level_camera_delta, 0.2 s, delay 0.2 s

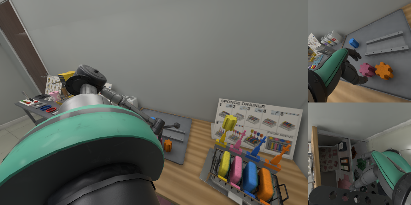R 150 720 -264, 11 9 99, 71 69 -14, 96, tips 15 -12 123, 21 106 124, 4 106 125, -13 107 122, -28 104 102. L 8 518 478, 0 100 5, 10 5 -99, 65, tips 15 -7 124, 24 -87 125, 6 -86 125, -10 -40 66, -21 -39 59. Base. Head 63 28. Camera 1421, -2 49 87, 100 4 0

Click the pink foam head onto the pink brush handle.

R500500500t500500500i500500500m500500500r500500500l500500500 L499507500500500500501t500500500i500500500m500499500r500500499l500500500 B500500500 E499500
